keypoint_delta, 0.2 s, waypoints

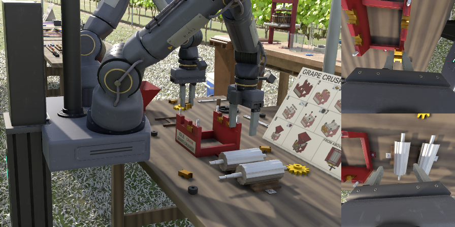R 228 385 1240, 0 100 1, 53 1 -85, 80. L 69 368 1448, 1 100 1, -92 1 -39, 20. Base. Camera 519, 1 27 96, 100 -4 0

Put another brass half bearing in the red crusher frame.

R501518490513501504489499491 L496517482518499506480500490 B500500500
